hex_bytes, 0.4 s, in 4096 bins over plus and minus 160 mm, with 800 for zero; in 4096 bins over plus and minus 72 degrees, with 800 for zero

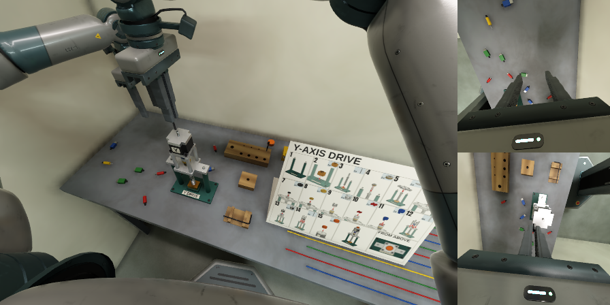R -150 278 358, 0 100 0, -31 0 -95, 7. L -298 391 544, 0 100 -1, 31 0 95, 60. Base. Head 9 50. Camera 1398, 0 77 64, 100 0 0

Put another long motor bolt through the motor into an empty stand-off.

80180482E800800800F2F800800800800800800871800800800800800
